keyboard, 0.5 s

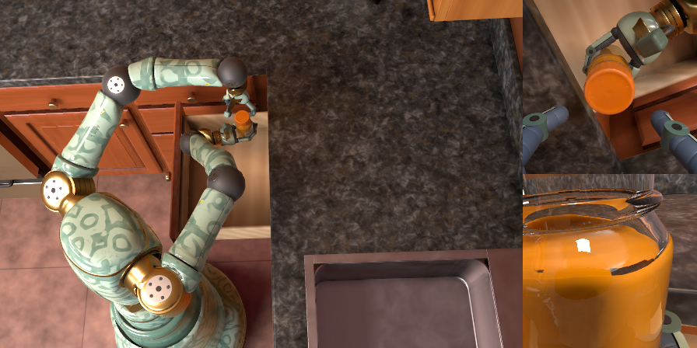R -98 1404 709, 97 8 25, 25 0 -97, 0, tips 0 -13 92, 0 -7 89. L -129 1292 708, 1 100 1, -90 0 43, 46, tips 0 28 97, 0 -28 97. Camera 2330, -6 92 38, 100 6 0

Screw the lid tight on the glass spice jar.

L> a2 f31 s1
